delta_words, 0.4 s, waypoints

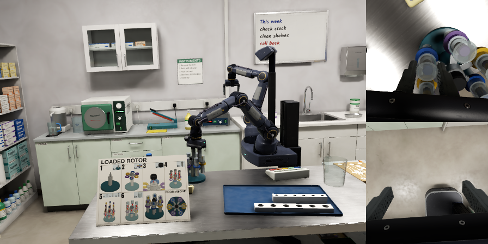R 410 267 2613, -1 96 28, 100 0 7, 110. L 56 547 1666, 0 100 0, -74 0 67, 31. Base. Camera 690, -1 19 98, 100 4 0

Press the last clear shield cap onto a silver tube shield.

R right 0 tipaway 0 L right 0 ccw 1 open 13 B500500500
